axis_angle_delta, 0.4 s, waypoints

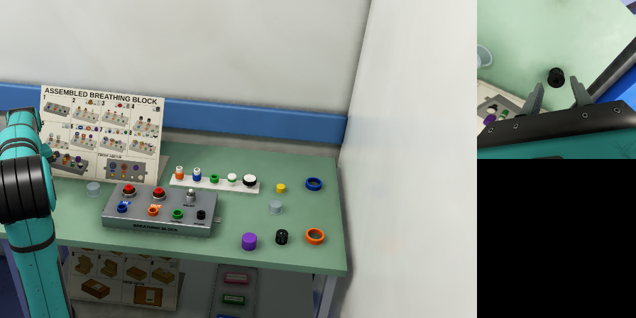R 600 117 858, 0 0 -100, -50 87 0, 51. Base. Camera -713 -251 1845, 80 -17 -57, -16 -98 5

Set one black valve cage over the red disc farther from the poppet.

position: 0.1 0.0 -2.9
base: 0.0 0.0 0.0
